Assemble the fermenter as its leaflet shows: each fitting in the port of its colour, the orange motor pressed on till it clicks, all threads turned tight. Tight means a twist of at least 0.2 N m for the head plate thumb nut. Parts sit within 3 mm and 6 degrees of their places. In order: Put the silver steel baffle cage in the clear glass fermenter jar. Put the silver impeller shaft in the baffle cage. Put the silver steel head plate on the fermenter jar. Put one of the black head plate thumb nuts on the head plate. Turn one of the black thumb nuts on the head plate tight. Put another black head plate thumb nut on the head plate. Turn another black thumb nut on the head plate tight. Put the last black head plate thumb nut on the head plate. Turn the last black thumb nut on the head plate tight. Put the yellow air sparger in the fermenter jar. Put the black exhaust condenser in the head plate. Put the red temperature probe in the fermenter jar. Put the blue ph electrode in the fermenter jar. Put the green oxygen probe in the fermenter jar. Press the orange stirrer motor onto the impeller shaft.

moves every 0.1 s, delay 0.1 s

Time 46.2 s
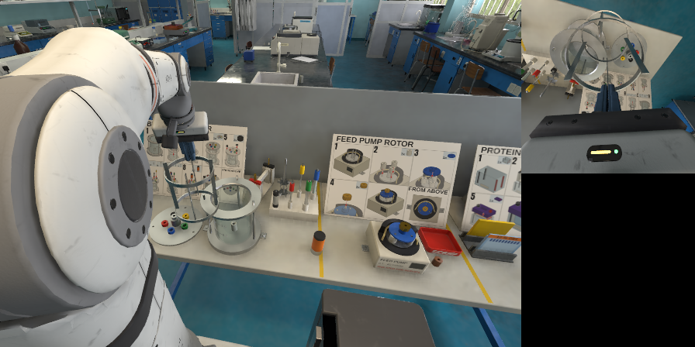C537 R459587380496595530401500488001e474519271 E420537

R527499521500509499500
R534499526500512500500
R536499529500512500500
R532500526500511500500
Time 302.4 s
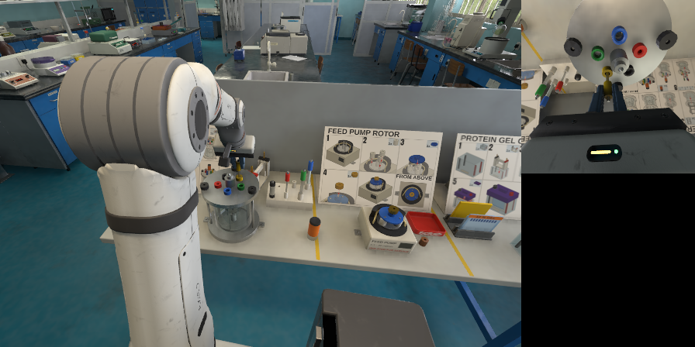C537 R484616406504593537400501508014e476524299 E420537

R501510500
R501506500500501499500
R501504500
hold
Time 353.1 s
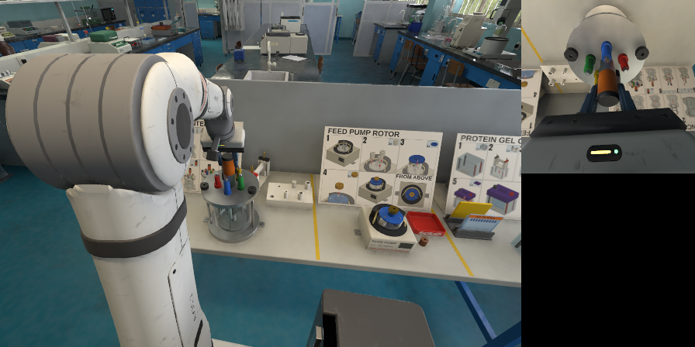C537 R477606399502594534400501503035e474521290 E420537

hold
hold
R500498500
R500490500
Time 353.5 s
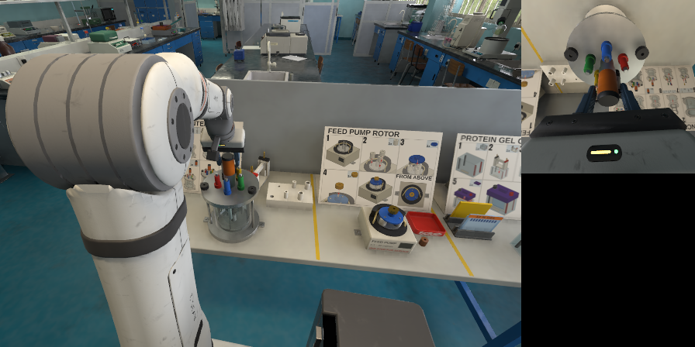C537 R477606399502594534400501503044e474521290 E420537

R500480499
R500470497
R500464493500500500516
R499464484
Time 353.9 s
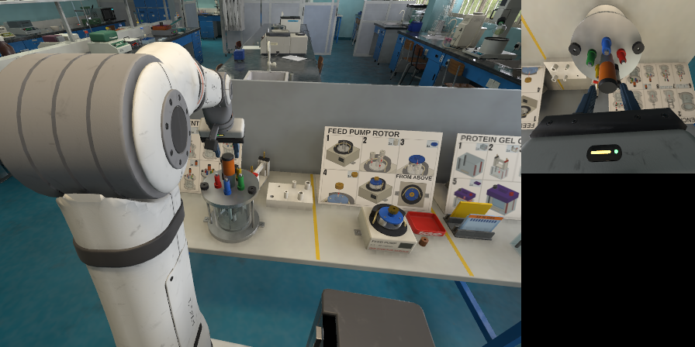C537 R477595398502594534400501503046e474520286 E420537

R499468476
R499476474
R499483477
R499489483
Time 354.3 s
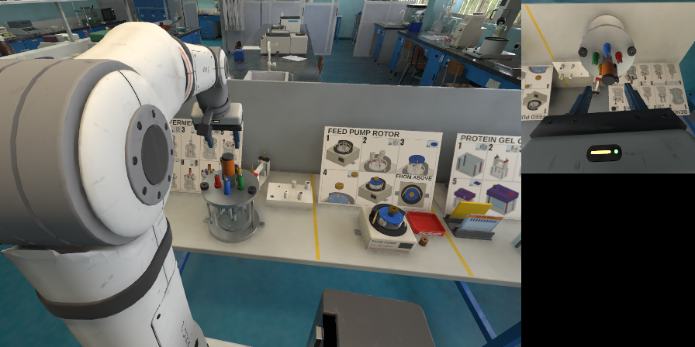C537 R477584388502594535400501503060e474519275 E420537

R499491487
R500495493
R500497496
R500499498
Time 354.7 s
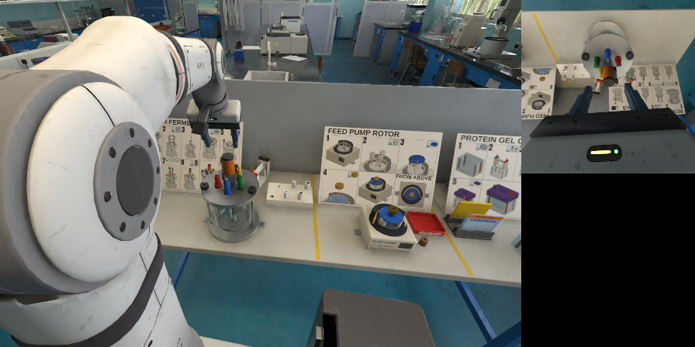C537 R477581384502594535400501503060e474519271 E420537

hold
hold
R500500500
hold
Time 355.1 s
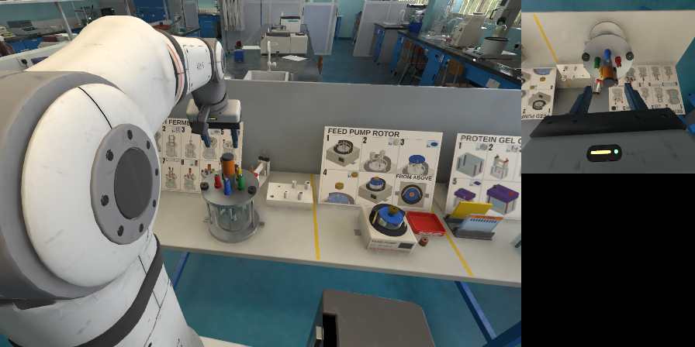C537 R477581384502594534400501504060e474519271 E420537

hold
hold
hold
hold
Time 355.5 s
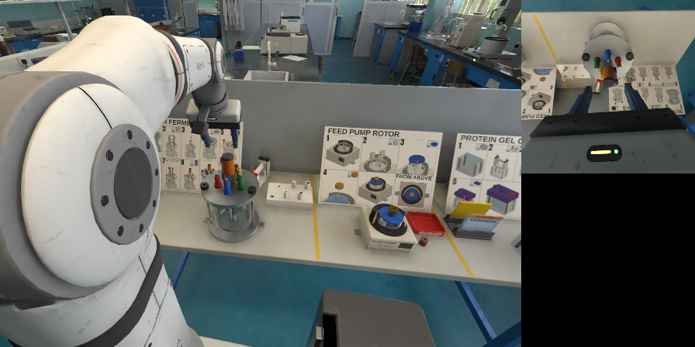C537 R477581384502594534400501504060e474519271 E420537

hold
hold
hold
hold
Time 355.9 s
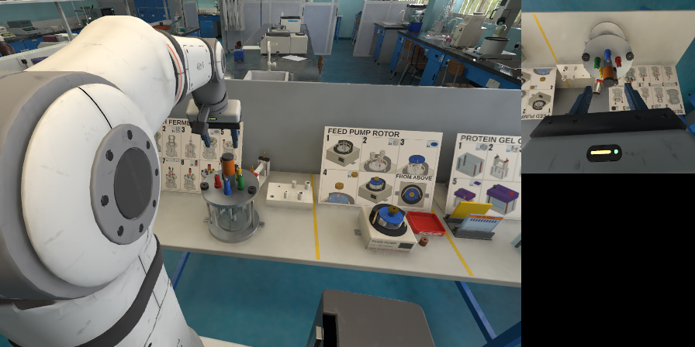C537 R477581384502594534400501504060e474519271 E420537

done
